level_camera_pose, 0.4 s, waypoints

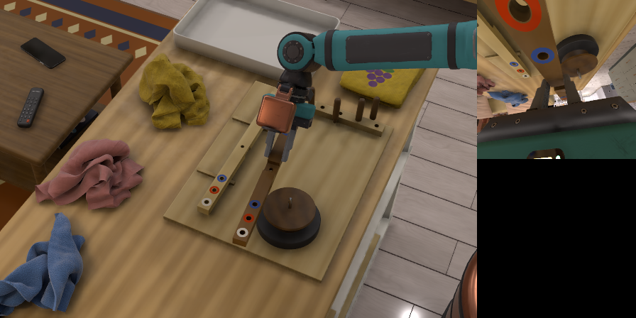R 103 1215 1069, -21 79 -58, 94 0 -34, 28. Camera 1348, 1 76 65, 100 -2 0
R526804517479579442594500466028

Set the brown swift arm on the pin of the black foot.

R536803502482578441595500470000
